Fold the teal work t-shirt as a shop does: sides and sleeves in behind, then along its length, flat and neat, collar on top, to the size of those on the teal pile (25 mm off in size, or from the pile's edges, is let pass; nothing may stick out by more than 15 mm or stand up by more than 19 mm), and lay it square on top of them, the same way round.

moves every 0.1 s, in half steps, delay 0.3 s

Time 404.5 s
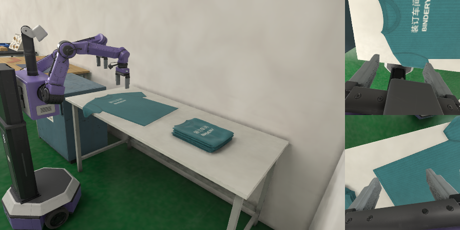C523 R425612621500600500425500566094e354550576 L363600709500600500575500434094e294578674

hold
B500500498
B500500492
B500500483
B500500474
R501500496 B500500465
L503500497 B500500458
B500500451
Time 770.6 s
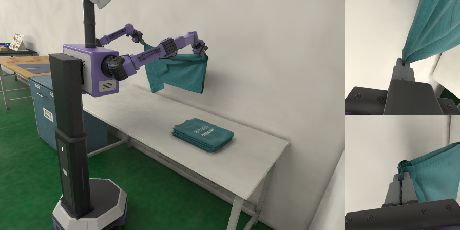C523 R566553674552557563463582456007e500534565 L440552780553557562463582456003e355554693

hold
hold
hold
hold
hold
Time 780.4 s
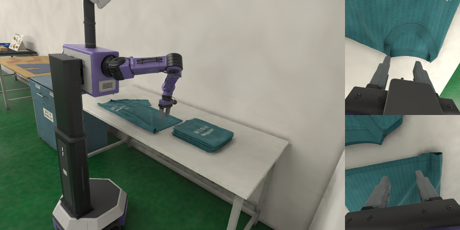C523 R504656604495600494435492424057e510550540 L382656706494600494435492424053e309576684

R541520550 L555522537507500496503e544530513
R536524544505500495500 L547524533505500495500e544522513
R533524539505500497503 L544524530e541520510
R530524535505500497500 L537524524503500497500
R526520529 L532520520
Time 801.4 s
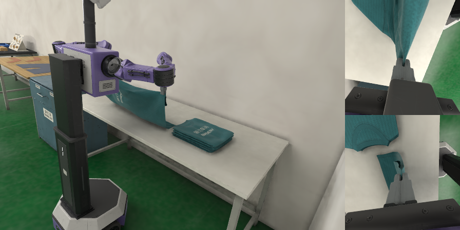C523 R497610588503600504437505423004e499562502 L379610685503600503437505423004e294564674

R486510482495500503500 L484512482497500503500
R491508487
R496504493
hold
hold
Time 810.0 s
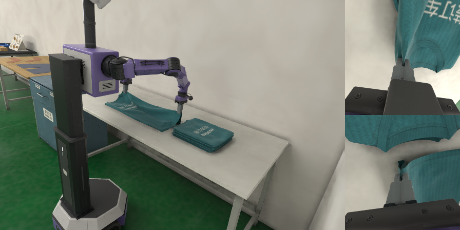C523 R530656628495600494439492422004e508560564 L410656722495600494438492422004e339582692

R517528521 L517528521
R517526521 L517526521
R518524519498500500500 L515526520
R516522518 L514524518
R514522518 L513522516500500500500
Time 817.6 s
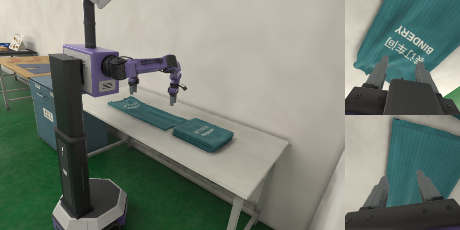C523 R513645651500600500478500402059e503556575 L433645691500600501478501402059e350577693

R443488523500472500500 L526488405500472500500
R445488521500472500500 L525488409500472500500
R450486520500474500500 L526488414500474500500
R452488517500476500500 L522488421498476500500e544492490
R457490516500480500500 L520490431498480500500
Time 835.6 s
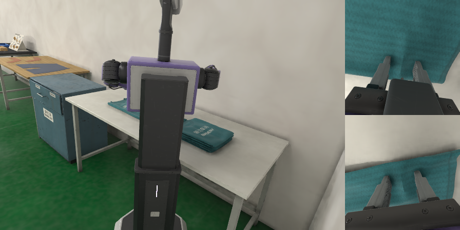C523 R520675650500600501578500438049e571571605 L491675613500600500578500438049e417591586

hold
R502510500498500500494 L500506500500500500494
hold
R502508500
hold
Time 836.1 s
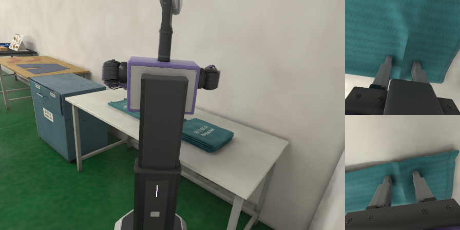C523 R520675650500600501578500438038e571571605 L491675613500600501578500438038e417591586

R502508500500500500494 L500508502498500500494
hold
R502510499 L500506500
hold
R502508500500500500494 L500506500500500500494
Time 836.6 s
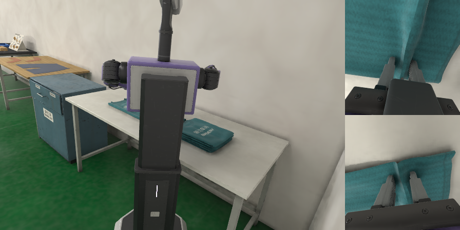C523 R520675650500600500578500438032e571571605 L491675613500600500578500438032e417591586

hold
R502510500
hold
R502508500498500500494 L498508501498500501494
hold
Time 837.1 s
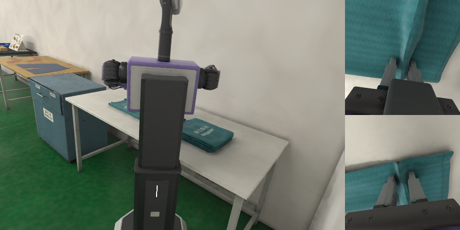C523 R520675650500600501578501438027e571571605 L491675613500600501578500438027e417591586

R500510500
L500506500
R500510498500500500493 L500506500500500500493
hold
hold
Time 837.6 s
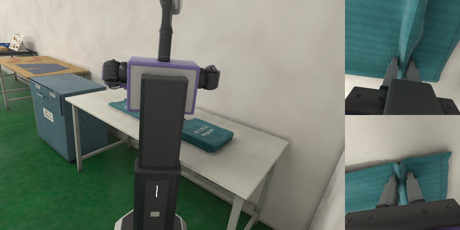C523 R520675650500600500578500438021e571571605 L491675613500600500578500438022e417591586

L498508501
R502508500498500500494 L498508501500498500494
hold
R502510500
R500502502500500500500 L500502502500500500500
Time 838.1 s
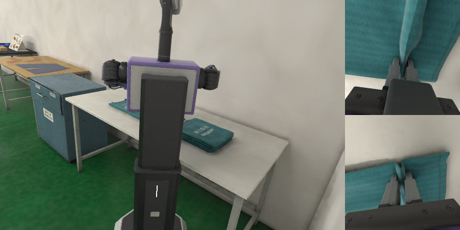C523 R520675650500600501578501438010e571571605 L491674613500600501578500438011e417591586

hold
hold
R501502502500500500504 L500502502500500500504
L500502500
L500502500500500500496
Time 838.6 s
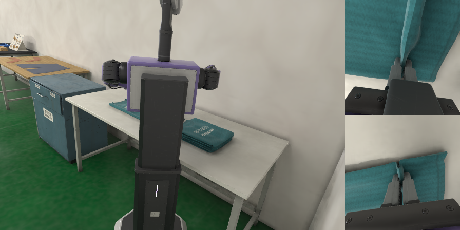C523 R520675650500600500578500438010e571571605 L491674613500600501578500438010e417590586

R500504500500500500496
hold
hold
hold
hold
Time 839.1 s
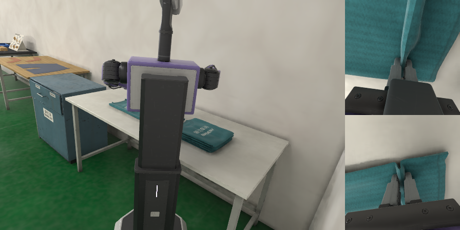C523 R520675650500600500578501438011e571571605 L491674613500600501578500438011e417590586

R500504500500500500495 L500502500498500500496
L500504500
R500506498
hold
L500504500
R502506500
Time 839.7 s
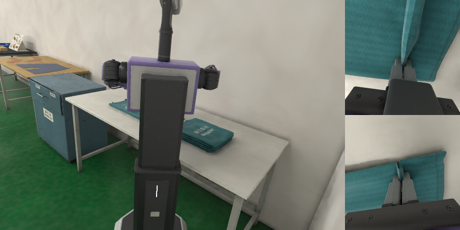C523 R520675650500600501578501438008e571571605 L491674613501600501578500438008e417590586

L500506500
R500508500
L500504500
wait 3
R502506500 L500506502
hold
L500504500
hold
hold
R500508500
L500506500
R500506498
L500504500
hold
R502508500
L500506500
hold
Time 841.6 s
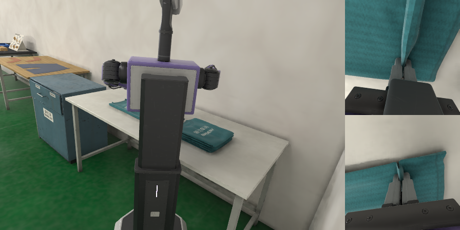C523 R520675650499600501578501438008e571571605 L491674613501600501578500438008e417590586

R500506500 L500504500
hold
hold
L500506502
R500508500
hold
L500504500
R502506500
hold
L500506502
R500508498
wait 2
R500506500 L500504500
R500506500498500500500
L500506500
R500508500
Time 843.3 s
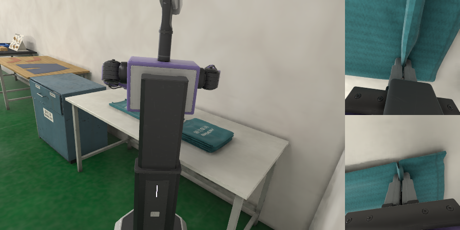C523 R520675650499600501578501438008e571571605 L491674613501600500578500438008e417590586

hold
L500504500
hold
R502506500
L500506502
hold
hold
R500508500 L500504500
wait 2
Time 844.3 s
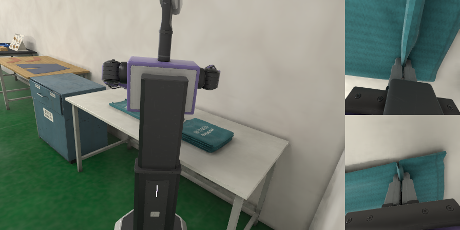C523 R520675650500600500578501438008e570571605 L491674613501600501578500438008e417590586

hold
L500506502
R502506499
hold
L500504500
R500508500
hold
hold
L500506502
R500506500
hold
L500504500
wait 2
R502500499 L500498500
R502492499502500500500 L500490500501500502500
R502484499501500502500 L500482500
R502474499 L500472500501498502500
R502466499503498505500 L502466499
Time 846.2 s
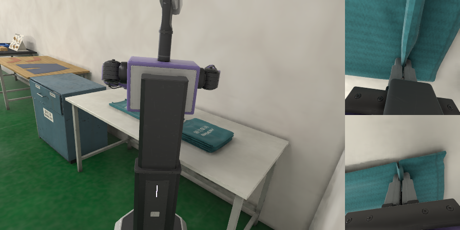C523 R520675650500600500578500438008e571570605 L491674613501600500578500438008e417590586

R502462499 L502462499501498502500
R502458499503498505500 L502460499e499480506
R502456499503500505500 L500458498501500504500e499480506
R503454497505500505500 L503456497501500504500e499478506
R505454497505500505500 L503454497e499476506
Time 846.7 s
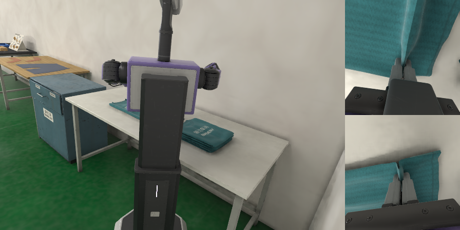C523 R520669650497600502579503438008e575565604 L491668613499600502579502438008e416585588

R505454497505500505500 L503454497501500504500
R505454497503500505500 L503454497503500505500
R505456495503500505500 L503456495
R505458495503500505500e528480488 L505458495503500503500
R505464495503500505500e528486488 L505462495503500503500
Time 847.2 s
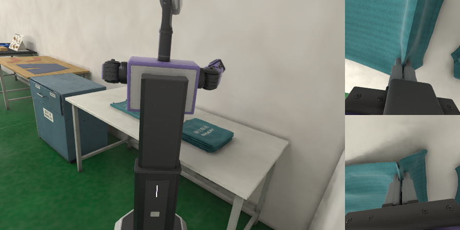C523 R521659650494600505578508439008e580559602 L492659613496600503579505438008e416580589

R505466495503500505500 L505466497
R505472497 L503472495501500504500
R503476497503500503500 L503476497
R500484498
hold
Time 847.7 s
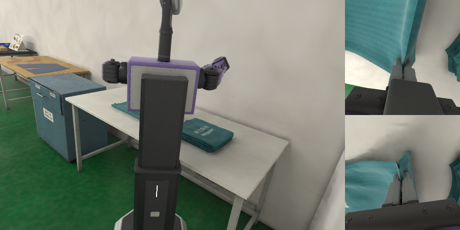C523 R522651649490599507578512439008e586555600 L493651612494600505579508439008e417575590

hold
L500498500502500500500
hold
hold
hold
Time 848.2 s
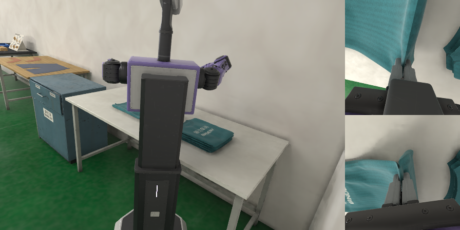C523 R522649649489599509578514439008e587554599 L493648612493600505578509439008e418573590

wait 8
R495502503 L495502503e495512497
R490506508 L490506508e491512496
R487508511 L485510511
R485512511 L484512513501500502500
R487514509 L487516509
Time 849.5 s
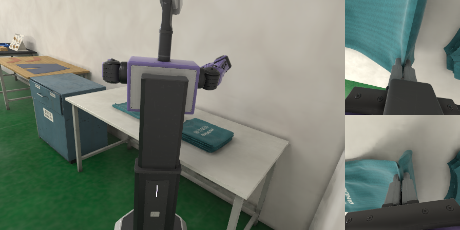C523 R522649649489599509578514439008e586554600 L492649612493600506578509439008e417574590

R490518508 L490518508
R495522505 L495522505503500503500
R498524501 L498524501503500505500
R506522493 L505522495503500505500
R513516489 L513516489503500505500
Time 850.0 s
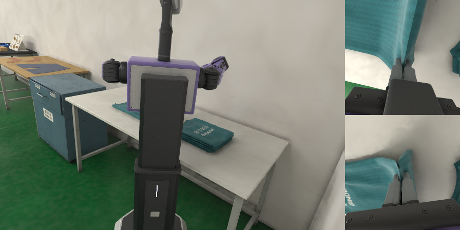C523 R519652651489599508578514439008e583556601 L490652614491599507578511439008e416575590

R523512481 L523510481503500503500
R529508476 L529508476e524510504
R531506475 L531508475
R531506475 L529508474
R529508474 L529508476
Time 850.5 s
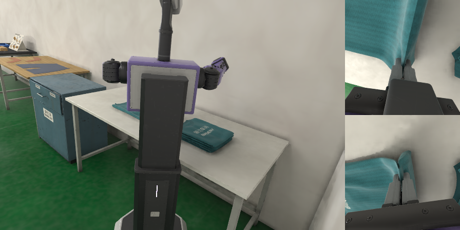C523 R522656649489599509578514439008e585557601 L493655612489599509578514439008e420576591

R529510476e530506487 L529510476
R529512476 L529512476
R529516476 L529516476
R528520478 L526518478
R524522479 L526520478
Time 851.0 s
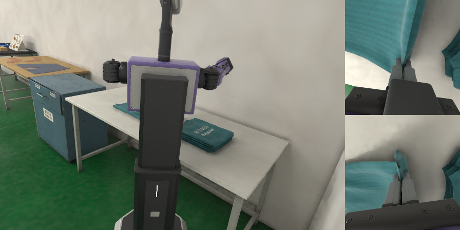C523 R528658644489599509578514439008e591557598 L499658607489599509578514439008e426578591

R523524481 L523522481e525522498
R521524483 L521526481
R520526485 L518526484
R518526486 L518526486
R516526485 L516526487
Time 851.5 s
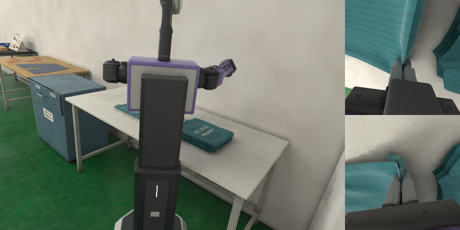C523 R534662639489599509578514439008e595558596 L504662602489599509578514439008e431581591

R514524487 L513526489
R511524490 L513524491
R510524492 L510524492
R508522494 L508522494
R507522496 L506520493e507516496
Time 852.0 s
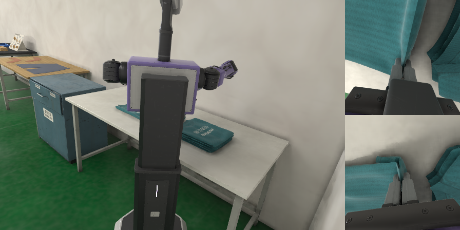C523 R537668637489599509578514439008e597560595 L507667600489599509578514439008e435584590

R505518497 L505518495e505518495
R505516497 L503516497
R502510499 L502512499
hold
hold
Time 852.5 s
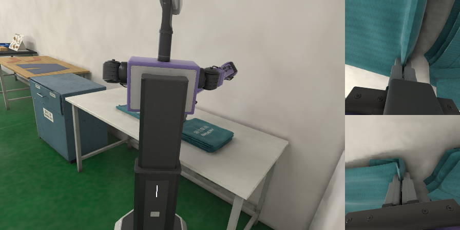C523 R538672636489599509578514439008e596562595 L509672599489599509578514439008e436587590

R500502500
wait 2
R502502500500500500509 L500500500500500500509
R502502500500500500521 L502500500500500500520
R501500502 L501500502
R501498502500500500509 L501498502500500500510
